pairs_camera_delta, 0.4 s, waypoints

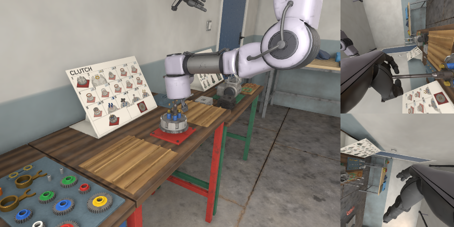R 176 -572 1269, 88 38 29, -5 -55 84, 96, tips 15 -12 123, 26 105 124, 5 106 125, -16 106 122, -40 102 103. L 17 -120 923, -47 2 88, -74 54 -40, 6, tips 16 -31 108, 22 -61 110, 5 -43 75, -11 -40 66, -27 -38 60. Base. Camera 492, 2 -92 -40

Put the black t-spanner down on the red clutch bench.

R: position x=-1 y=+0 z=+0 rotation rx=-0.8 ry=-0.3 rz=-0.2 thumb thumb_x=+0 thumb_y=+0 thumb_z=+0 index index_x=+0 index_y=+0 index_z=+0 | L: position x=+0 y=+0 z=+0 grip=-6 thumb thumb_x=+0 thumb_y=-6 thumb_z=+0 index index_x=+0 index_y=+9 index_z=-1 ring ring_x=+0 ring_y=+0 ring_z=-1 little little_x=+0 little_y=+0 little_z=-1 | base forward=+0 left=-1 turn_left=+0.0
